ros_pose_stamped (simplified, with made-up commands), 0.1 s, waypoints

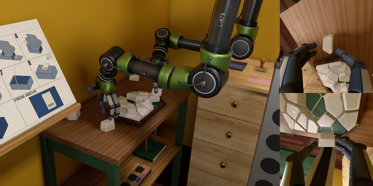R 397 -59 97, -18 24 -96, 12 -96 -26, 41, tips 0 -29 145, 12 28 147, -12 29 147. L 481 210 70, -14 6 -99, 90 -41 -16, 50, tips 0 34 146, 12 -33 147, -12 -33 147. Base. Camera -119 1072 641, 43 -80 -42, -87 -49 4
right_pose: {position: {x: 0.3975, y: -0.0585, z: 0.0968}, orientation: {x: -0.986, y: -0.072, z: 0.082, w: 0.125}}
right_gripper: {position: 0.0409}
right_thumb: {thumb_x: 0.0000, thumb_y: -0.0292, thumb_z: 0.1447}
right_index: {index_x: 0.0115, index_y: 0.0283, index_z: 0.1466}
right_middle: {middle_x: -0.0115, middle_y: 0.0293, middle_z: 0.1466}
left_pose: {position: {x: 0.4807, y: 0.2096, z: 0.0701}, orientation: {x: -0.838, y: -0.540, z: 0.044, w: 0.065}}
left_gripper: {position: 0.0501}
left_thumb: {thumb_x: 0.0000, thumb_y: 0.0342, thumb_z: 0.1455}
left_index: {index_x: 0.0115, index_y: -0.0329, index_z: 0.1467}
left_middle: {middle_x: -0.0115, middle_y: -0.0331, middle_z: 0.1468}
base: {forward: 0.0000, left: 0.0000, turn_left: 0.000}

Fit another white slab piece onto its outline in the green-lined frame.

right_pose: {position: {x: 0.3983, y: -0.0434, z: 0.0895}, orientation: {x: -0.983, y: -0.093, z: 0.084, w: 0.136}}
right_gripper: {position: 0.0266}
right_thumb: {thumb_x: 0.0000, thumb_y: -0.0199, thumb_z: 0.1425}
right_index: {index_x: 0.0115, index_y: 0.0211, index_z: 0.1450}
right_middle: {middle_x: -0.0115, middle_y: 0.0208, middle_z: 0.1446}
left_pose: {position: {x: 0.4797, y: 0.2095, z: 0.0712}, orientation: {x: -0.839, y: -0.537, z: 0.045, w: 0.069}}
left_gripper: {position: 0.0493}
left_thumb: {thumb_x: 0.0000, thumb_y: 0.0340, thumb_z: 0.1455}
left_index: {index_x: 0.0115, index_y: -0.0328, index_z: 0.1467}
left_middle: {middle_x: -0.0115, middle_y: -0.0327, middle_z: 0.1468}
base: {forward: -0.0001, left: 0.0001, turn_left: 0.000}
